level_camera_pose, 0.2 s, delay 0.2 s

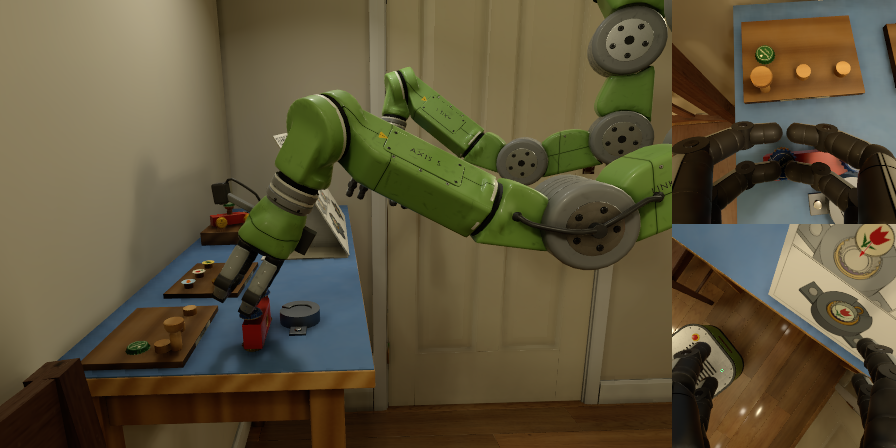R 87 169 994, -25 95 -16, -60 -2 80, 126, tips 18 -74 147, 18 74 147, -18 74 147, -18 -74 147. L -137 224 537, -50 87 5, 11 0 99, 3, tips 18 9 131, 18 -9 130, -18 -10 130, -18 9 131. Base. Camera 288, -1 23 97, 100 3 0
R522542499475595484440498580126t500500500i500500500m500500500r500500500 L466556384450587505511500599003t500500500i500500500m500500500r500500500 B500500500

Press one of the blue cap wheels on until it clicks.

L465560384450587505511500599003t500501500
